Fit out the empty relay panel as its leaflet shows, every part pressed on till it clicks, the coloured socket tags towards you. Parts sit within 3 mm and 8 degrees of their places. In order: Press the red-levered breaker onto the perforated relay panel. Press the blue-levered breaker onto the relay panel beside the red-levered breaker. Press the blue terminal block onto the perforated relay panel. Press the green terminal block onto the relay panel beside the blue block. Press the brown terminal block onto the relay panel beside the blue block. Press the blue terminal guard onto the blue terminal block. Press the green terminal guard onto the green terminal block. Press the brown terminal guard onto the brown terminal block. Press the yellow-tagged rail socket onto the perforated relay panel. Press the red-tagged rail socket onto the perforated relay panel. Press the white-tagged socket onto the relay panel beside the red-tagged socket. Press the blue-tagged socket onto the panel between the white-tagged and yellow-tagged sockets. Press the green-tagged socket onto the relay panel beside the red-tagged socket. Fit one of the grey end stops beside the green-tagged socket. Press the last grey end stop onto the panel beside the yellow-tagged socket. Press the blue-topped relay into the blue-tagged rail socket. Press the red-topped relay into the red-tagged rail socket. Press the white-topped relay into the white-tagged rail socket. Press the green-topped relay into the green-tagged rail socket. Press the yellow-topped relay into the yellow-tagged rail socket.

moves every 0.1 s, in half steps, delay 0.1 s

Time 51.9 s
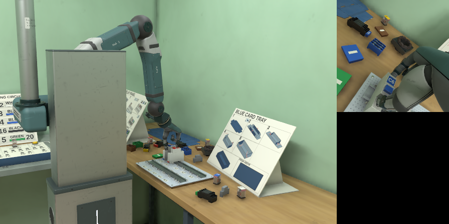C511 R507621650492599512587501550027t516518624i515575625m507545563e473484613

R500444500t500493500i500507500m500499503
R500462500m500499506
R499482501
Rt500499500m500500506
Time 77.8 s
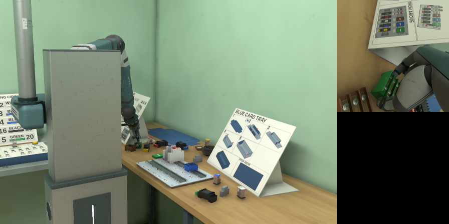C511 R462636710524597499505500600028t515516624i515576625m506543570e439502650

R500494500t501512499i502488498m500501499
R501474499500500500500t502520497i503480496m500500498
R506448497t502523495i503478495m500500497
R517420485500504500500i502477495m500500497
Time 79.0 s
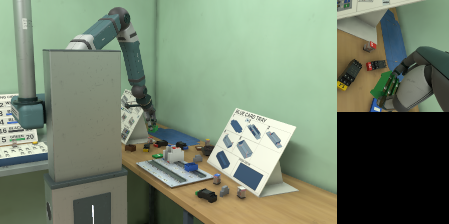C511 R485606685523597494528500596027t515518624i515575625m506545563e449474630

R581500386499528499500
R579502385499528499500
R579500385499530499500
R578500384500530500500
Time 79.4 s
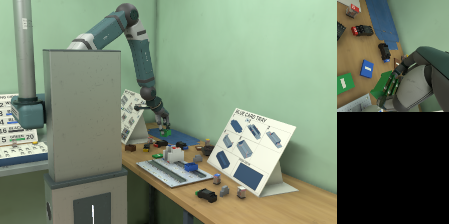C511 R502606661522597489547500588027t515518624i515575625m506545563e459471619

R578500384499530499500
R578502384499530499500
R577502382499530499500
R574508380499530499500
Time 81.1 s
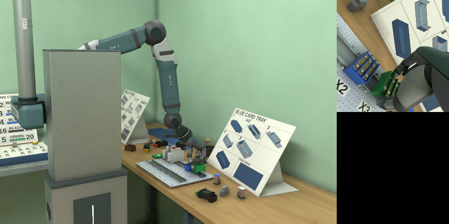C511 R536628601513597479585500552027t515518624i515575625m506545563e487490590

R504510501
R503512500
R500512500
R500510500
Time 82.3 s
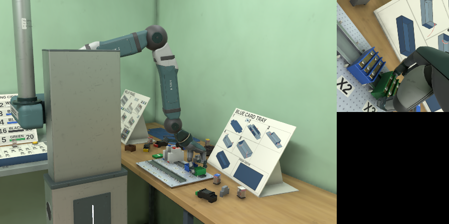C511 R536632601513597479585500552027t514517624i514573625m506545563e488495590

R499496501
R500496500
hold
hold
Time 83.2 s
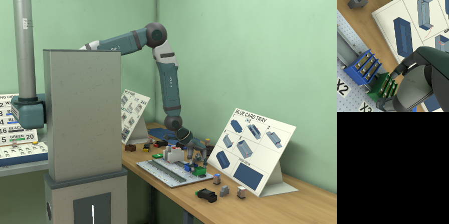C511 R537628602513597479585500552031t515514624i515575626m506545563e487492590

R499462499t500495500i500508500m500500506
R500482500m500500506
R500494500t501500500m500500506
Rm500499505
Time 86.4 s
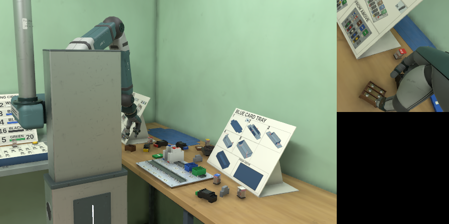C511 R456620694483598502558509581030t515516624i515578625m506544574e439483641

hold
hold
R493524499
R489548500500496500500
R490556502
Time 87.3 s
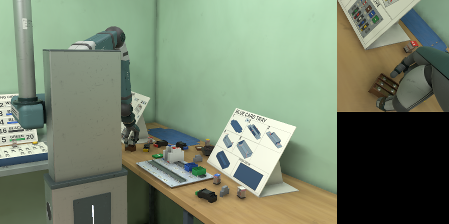C511 R453633694483598501557509582030t515516624i515578625m506544574e440494646

hold
hold
R501500499t500506500i500495500
hold
Ri500495500
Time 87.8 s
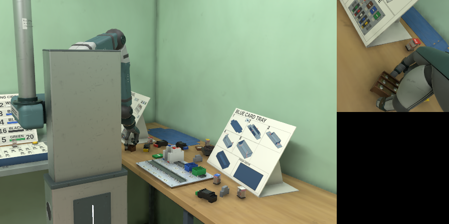C511 R453635694483598501557509582029t515516624i515577625m506544574e440496647

Rt500504500i500495500
Rt500504500i500495500
Rt500501500i500498500
R500500500501502501500t500503499i500497499m500500498
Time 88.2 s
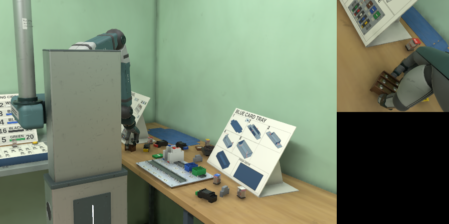C511 R453635694483598501557509582020t515522624i515571626m506544574e441496647

R501500499506514506500m500500497
R501502496512528514500t500505499i500495499m500500497
R503502494519540521500m500500497
R503502494525546524500m500500497
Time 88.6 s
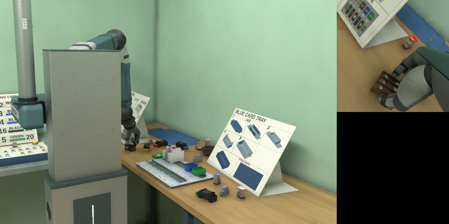C511 R454635694478597508565509575020t515523624i515571625m506544571e441497647

R501502493529544522500
R501504490530540521500
R501504493527532518500
R501504496523524514500
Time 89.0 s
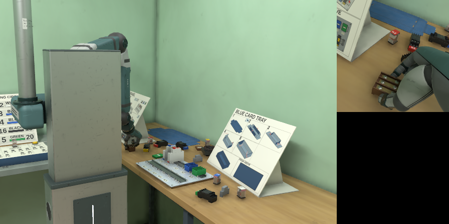C511 R454635694469588536585508552019t515523624i515570625m506544569e443501648

R500504497513514507500
R500504497504504501500
hold
R500502500
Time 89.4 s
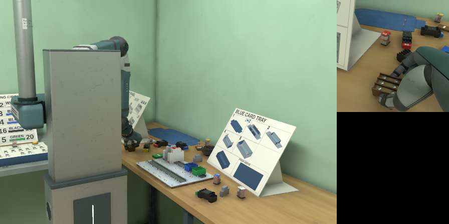C511 R454636694468582549590509544019t515523624i515570625m506544568e443504648

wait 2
R500500500t500502500i500498500
R500494500t501500500i500500501
R500474500t500498500i500502500
R499452501499498499500t500496500i500504500
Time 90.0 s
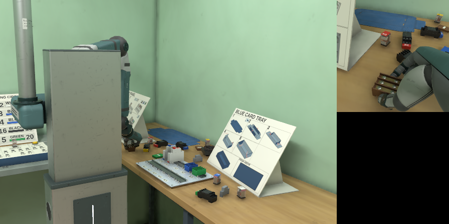C511 R454635694468582548590509544020t515522624i515571626m506544568e443504648

R493450504494484486500t500489500i500511499m500500502
R485458510488466472500t500489500i500512500m500500504
R472470518485454464500m500500504
R459478522485448461500m500500503
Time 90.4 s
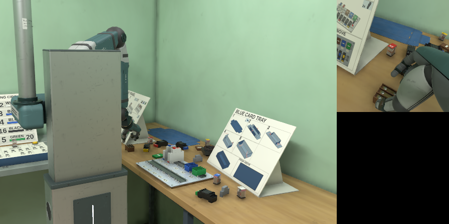C511 R452625695473588538581500558036t515512624i515582625m506543571e441494646

R451484528485446461500m500500502
R446492534485444461500
R444494544488444461500m500500501
R446494554491444461500
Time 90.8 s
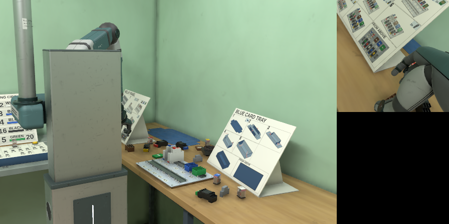C511 R442623700489597520548488587039t515510624i515584626m506543574e434489647

R445496566491444461500
R444498579491444461500
R444496590493444461500
R444496596495444459500
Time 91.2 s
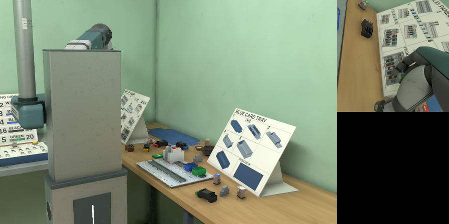C511 R432622715512598513504486599039t515509624i515584626m506543574e424491650

R447498587495446459500
R454498572496448460500
R466500547498456465500
R478500526499466472500
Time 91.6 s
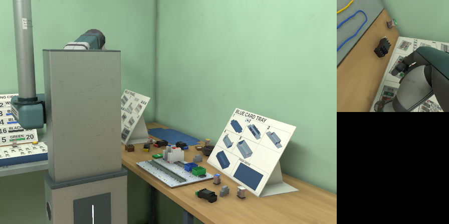C511 R423621733535592519462496592039t515510624i515584626m506543574e416496653

R489500512501480484500
hold
R499500499
R499500499500500500500
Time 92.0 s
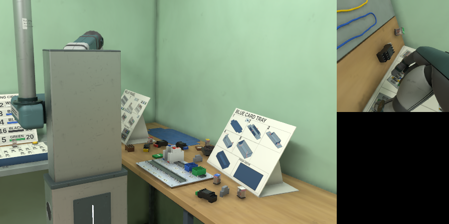C511 R421622735542588524451500587039t515510624i515584626m506543574e414498654

hold
B499500500
B492500500
B480500500
B466500500
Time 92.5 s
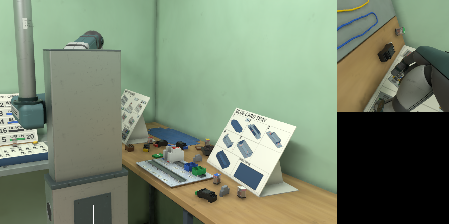C511 R422622734542588523450501587039t515510624i515584626m506543574e415498653

B454500500
B445500500
B441500500
B440500500
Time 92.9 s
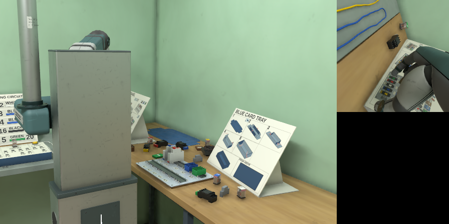C511 R433622716542588524450500587039t515510624i515584626m506543574e424498637

B443500499
B450500499
B461500500
B474500500
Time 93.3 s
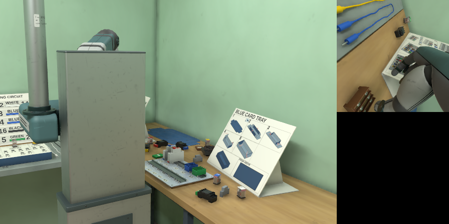C511 R445621695542588524451500587039t515510624i515584626m506543574e437498616

B489500500
hold
hold
hold
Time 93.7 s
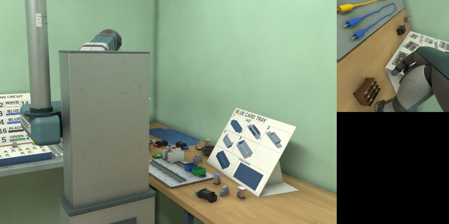C511 R447622692542588524451500587039t515510624i515584626m506543574e440498610

hold
hold
hold
hold
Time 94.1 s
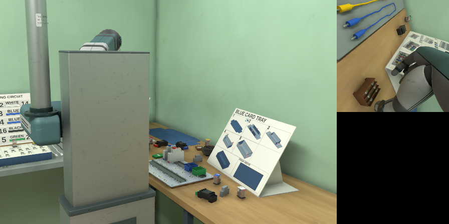C511 R448622692542588524451500587039t515510624i515584626m506543574e440498610

hold
R514520505499506504500
R527540512497512506500
R524550509497510506500
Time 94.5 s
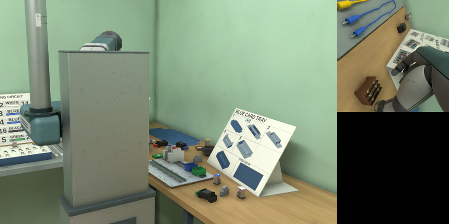C511 R450625692541589522453500588039t515510624i515584626m506543574e441500611

R513548504
R503540500
R500530500500500500500
R500516500
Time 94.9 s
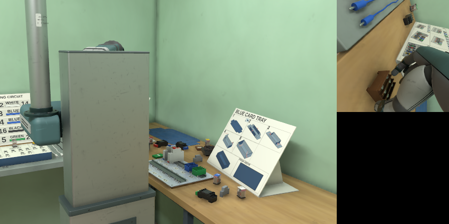C511 R452634694540590519456500590039t515510624i515584626m506543574e443510612

hold
hold
Rt500505500i500495500
Ri500490500
Rt500505500i500495500
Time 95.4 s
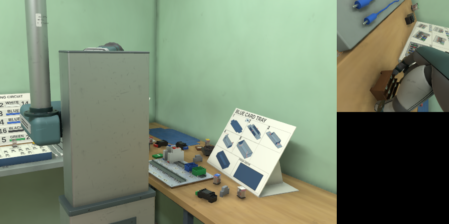C511 R452635694540590519456500590038t515510624i515583626m506543574e443511613

R500500500t500504500i500495500
Rt500503500
Rt500503500
Rt500501500i500497499
Rt500502500i500496499m500500498
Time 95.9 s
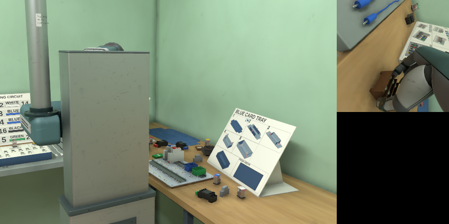C511 R452635694540590519456500590029t515515624i515576626m506543574e443511613

R500500500499502501500t500503500i500495500m500500497
R501500501496510510500m500500497
R503498503492522520500m500500497
R504498504489534529500
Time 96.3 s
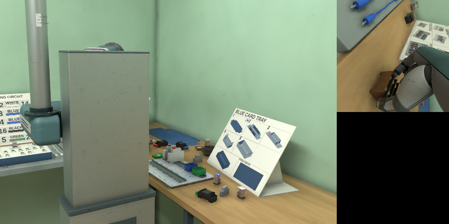C511 R452635694538591517459500591029t515515624i515575626m506543571e443511613

R506498506491540533500
R506500503494544536500
R507500501497546535500
R507500501498546534500
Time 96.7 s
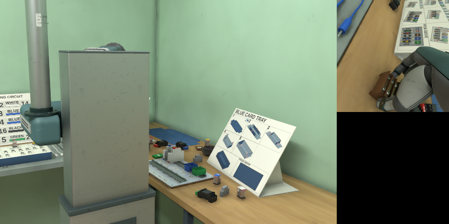C511 R452635694518598503487500599029t514515624i515575626m506543570e445512613

R506500500502546532500
R507502498506546534500
R506502497508546532500
R506502497509544531500
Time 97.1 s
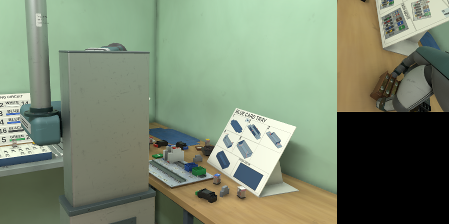C511 R453635694493600502522500597029t514515624i515575626m506543569e447512612

R507502496513540529500
R504502496513532524500
R503502497507520515500
R500502500497494494500
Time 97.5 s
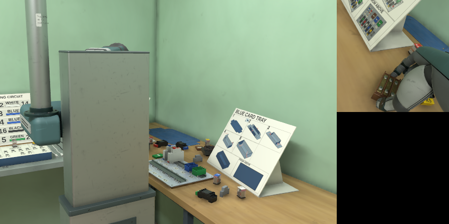C511 R453635694474595515550500587029t514515624i515575626m506543569e448512612

R497502503488470478500
R497502503490472479500
R499502501
hold
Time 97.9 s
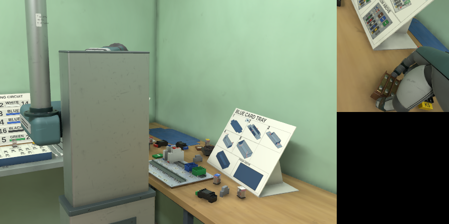C511 R453636694481598508539500592029t515515624i515575626m506543569e448512612

hold
R500500500t500509499i501492499
R500494500t501517498i502485497m500500498
R500474500t501523495i503479494m500500497
R501450499i503479494m500500497
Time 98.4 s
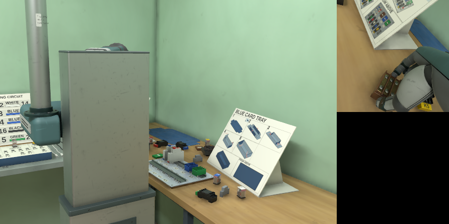C511 R453635694482598508539500592028t515516624i515574626m506543569e448512612

R512420490500502500500t501524495i503477494m500500497
R526402478500506500500m500500497
R547402459499510501500
R565416441499514501500
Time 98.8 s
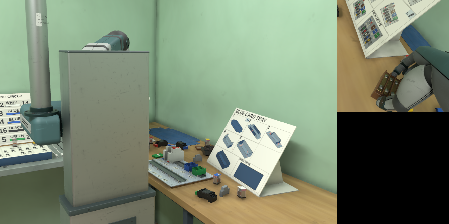C511 R456620691482598509540499591027t515517624i515574625m506544565e449497609

R579444423500516500500m500501499
R584468412499518499500
R586486405497520500500
R587496400499522501500
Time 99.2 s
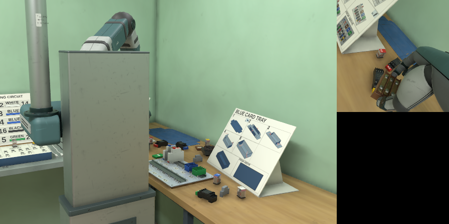C511 R471607676483598511551499586027t515517624i515574625m506544563e456481600

R590500400500524500500
R591500402500524500500
R594500404497526500500
R597502407497526500500
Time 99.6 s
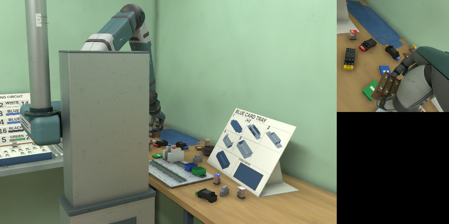C511 R490606655485598514565499576027t515517624i515574625m506544563e467475592

R601504411499528499500
R603512416500528500500
R592534422499524499500
R575558433499520499500
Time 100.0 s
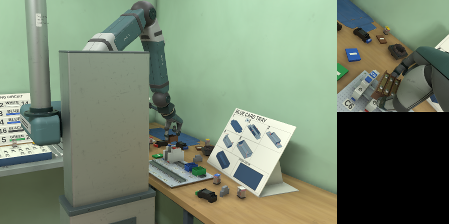C511 R510607637487598516579500561027t515517624i515574625m506544563e478473584

R551572452500514500500
R530574471500508500500
R515562484
R507548493
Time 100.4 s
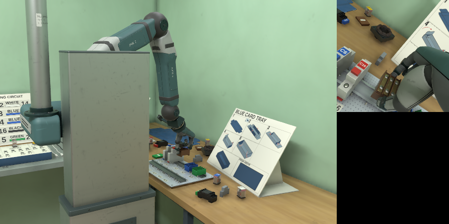C511 R521621627489598517585500552027t515517624i515574625m506544563e489485584

R503526497501500499500
hold
hold
hold
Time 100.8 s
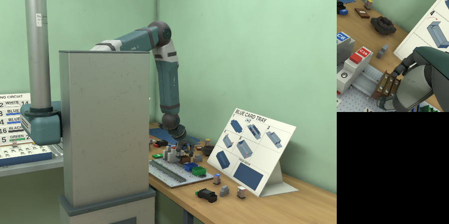C511 R522628626490598517586500552027t515517624i515574625m506544563e491491585

R501506499499500501500
R501512496
R500514497
R500512500
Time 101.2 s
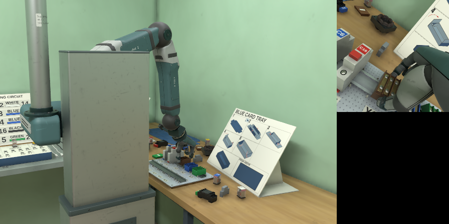C511 R522629625490598516586500551027t515517624i515574625m506544563e492492585

R500510500
R501510501
R501514501
R500518500
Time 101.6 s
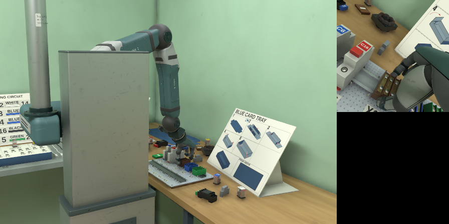C511 R522631625490598517586500552027t515516624i515573625m506544563e492494586

R500520500
R501522499
hold
R500514500
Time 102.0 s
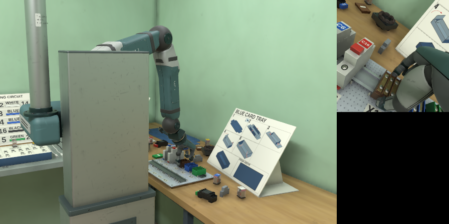C511 R522632625490598517586500551028t516516624i515572625m506544563e493495586

R500506500
R500496500
R500496500
hold
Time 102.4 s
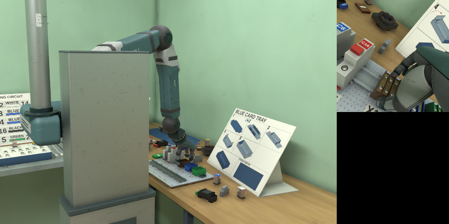C511 R522632625490598516586501552028t515516624i515573625m506544563e492495586

hold
R500500500t500512498i501488498
R500496500t500499500i500499500
R500474500t500498500i500502500
R500444500t500496500i500504500
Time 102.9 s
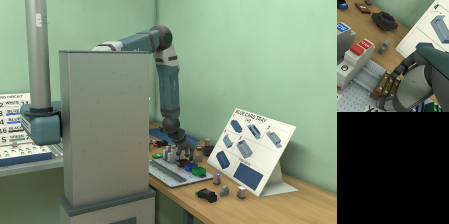C511 R522632625490598517586500552029t515515624i515573625m506544563e492494586

R499416507496492496500t500491500i500512500m500499503
R495404523493480490500t500492500i500512500m500500506
R489412561487462485500t500495500m500499507
R481430598484448479500t500499500m500500506
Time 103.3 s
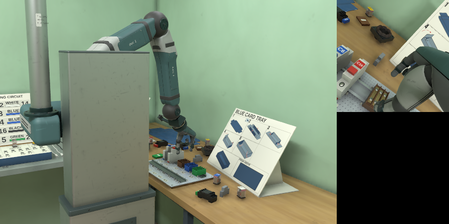C511 R522616627492599514582498557042t515507625i515584626m506544566e487480582

R466462620484442476500t500501500m500500505
R451488624485440475500
R431498616487438473500m500500502
R417506604488438472500
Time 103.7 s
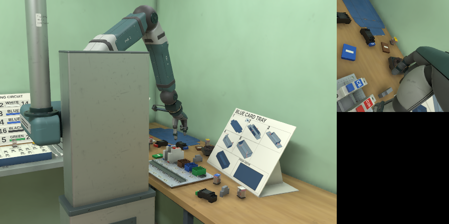C511 R516606650507600501551496586044t515507624i515587625m506544573e477477588

R423526598489444473500
R441550593491450475500
R469562581494464480500
R490562565497478489500
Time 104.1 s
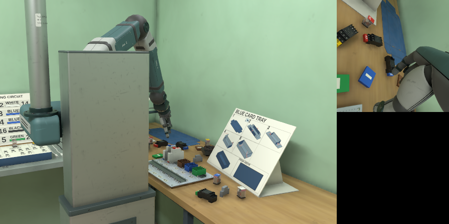C511 R503611671528596499509498600043t515507624i515587625m506544574e469487599

R501554548498488493500
R505542532500492494500
R503522517
R500508506
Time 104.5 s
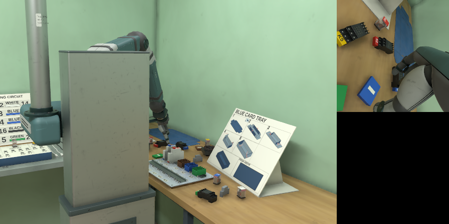C511 R503622683534594500497501600043t515507624i515587625m506544574e468501604

hold
hold
R511522500500502500500
R523544499500504500500
